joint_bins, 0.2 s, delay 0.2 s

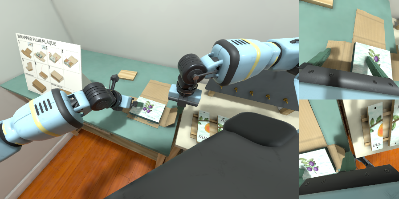R joints 137 62 -113 130 -87 82 -66, 382 -277 893, -4 -4 -100, -74 -67 5, 0. L joints 105 15 -87 94 61 -53 37, 544 -99 871, 33 -55 -76, -76 -63 13, 110. Torso joints 380. Base. Head -26 49. Camera 192 -34 1280, 59 -29 -75, -44 -90 0

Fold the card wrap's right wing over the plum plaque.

123 144 125 138 115 121 123 0 128 128 128 128 128 128 127 255 128 128 128 128 128 128
